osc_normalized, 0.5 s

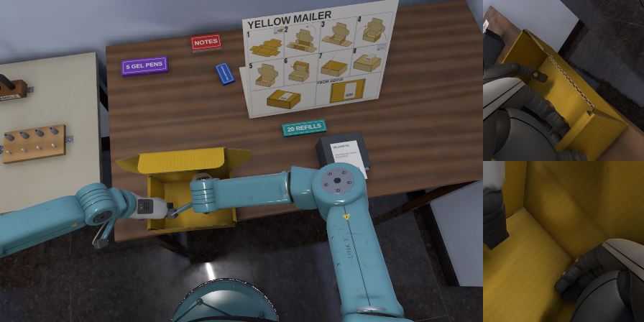R 435 -32 805, -31 1 -95, 95 2 -31, 40, tips 15 19 124, 21 74 125, 4 74 125. L 424 103 830, 19 14 -97, 9 98 15, 13, tips 17 -30 125, 19 -58 123, 4 -59 123. Base. Camera 209 -88 1736, 33 -7 -94, -17 -99 1

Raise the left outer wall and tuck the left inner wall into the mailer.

[0.000, 0.000, 0.000, 0.000, 0.000, 0.000, 0.09, 0.000, 0.000, 0.000, 0.000, 0.009, 0.004, 0.000, 0.000, 0.000, -0.006, -0.041, 0.105, -0.469, 0.040, 0.000, 0.99, 0.000, 0.000, 0.000, 0.001, 0.006, -0.009, 0.000, 0.010, -0.006, 0.000, 0.000, 0.000]
